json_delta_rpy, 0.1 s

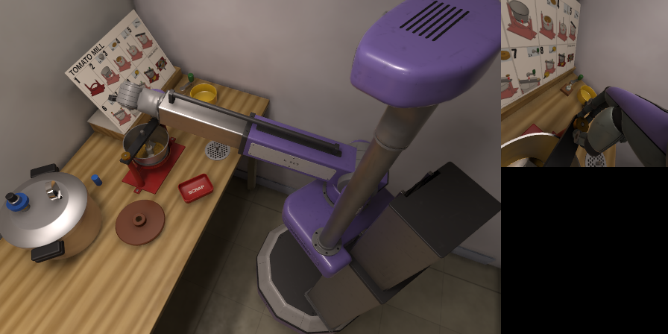R 661 394 203, 3 -2 -100, 65 -76 4, 20, tips 16 30 122, 24 65 123, 5 65 123, -8 29 64, -17 31 56. Base. Camera -187 559 1069, 45 -31 -84, -55 -84 2

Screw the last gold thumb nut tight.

{"arm": {"rotation": {"roll": -0.2, "pitch": -0.1, "yaw": -3.6}, "grip": 0.06}}
